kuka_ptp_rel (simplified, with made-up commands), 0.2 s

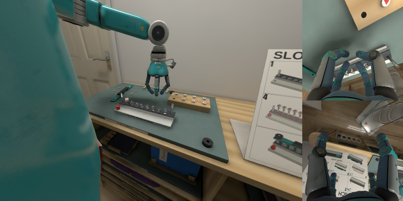R joints 127 60 -104 112 -54 75 155, 383 -168 317, 0 0 -100, 0 100 0, 126, tips 0 -73 123, 72 0 123, 0 72 123, -72 0 123. L joints 56 85 -66 115 -94 75 1, 386 397 96, 0 1 -100, 73 -68 -1, 25, tips 0 19 123, 19 0 123, 0 -20 123, -20 0 123. Torso joints 489. Base. Head 55 28. Camera 128 75 270, 51 72 -47, 82 -57 0

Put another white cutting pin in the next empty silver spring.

R: PTP_REL {A1 0.01, A2 0.12, A3 0.00, A4 0.09, A5 -0.01, A6 0.00, A7 -0.01}
L: PTP_REL {A1 3.67, A2 -8.28, A3 -0.11, A4 -8.26, A5 -0.73, A6 3.35, A7 -12.23}
L: GRIP(25.3)
